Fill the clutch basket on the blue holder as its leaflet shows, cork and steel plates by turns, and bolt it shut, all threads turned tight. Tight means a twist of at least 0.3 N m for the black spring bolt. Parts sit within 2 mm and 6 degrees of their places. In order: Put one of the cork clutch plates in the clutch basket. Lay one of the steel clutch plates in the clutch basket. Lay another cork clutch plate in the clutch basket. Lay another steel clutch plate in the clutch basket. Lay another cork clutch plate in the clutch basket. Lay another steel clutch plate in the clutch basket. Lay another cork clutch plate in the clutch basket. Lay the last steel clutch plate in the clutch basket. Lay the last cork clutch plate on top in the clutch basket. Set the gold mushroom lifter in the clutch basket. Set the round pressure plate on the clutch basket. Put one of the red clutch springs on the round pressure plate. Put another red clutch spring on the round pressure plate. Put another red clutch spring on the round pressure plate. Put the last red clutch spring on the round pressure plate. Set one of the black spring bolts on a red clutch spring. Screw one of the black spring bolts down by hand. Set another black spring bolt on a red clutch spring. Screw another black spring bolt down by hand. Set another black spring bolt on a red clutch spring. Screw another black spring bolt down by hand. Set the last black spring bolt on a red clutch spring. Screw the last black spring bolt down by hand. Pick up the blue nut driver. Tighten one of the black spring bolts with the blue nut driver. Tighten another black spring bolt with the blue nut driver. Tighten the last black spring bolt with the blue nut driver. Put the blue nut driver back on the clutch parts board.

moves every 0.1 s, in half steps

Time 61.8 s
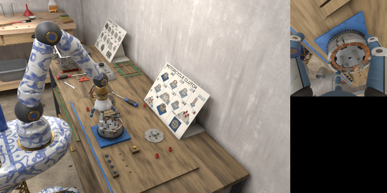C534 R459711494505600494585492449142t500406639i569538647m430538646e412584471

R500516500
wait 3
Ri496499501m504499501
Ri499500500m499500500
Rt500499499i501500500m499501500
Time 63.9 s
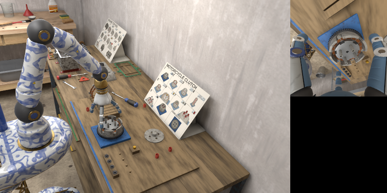C534 R458699495505600495586493449142t500412643i576544643m424544643e407581467

R502448525512512518500
R504470532516516525500
R504486534520516528500
R504492532522516528500
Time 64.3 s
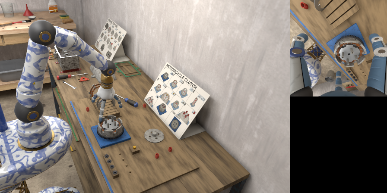C534 R459693503488599507579514440142t500412643i576544643m424544643e409581466

R507494531522516528500
R505496528522516528500
R505496528522516528500
R505496528522516526500
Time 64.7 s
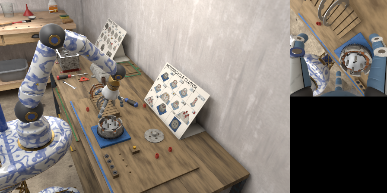C534 R459692509470592525566539436142t500412643i576544643m424544643e417585467

R507498529522516526500
R508498527522516528500
R508498527522516528500
R506498526522516528500
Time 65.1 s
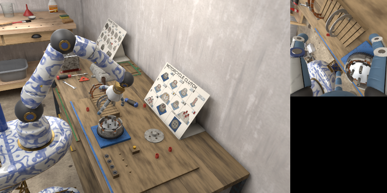C534 R460691516457580543549560437142t500412643i576544643m424544643e427589468

R506500524522516528500
R506500524522516528500
R506500524520516528500
R506502524520518526500
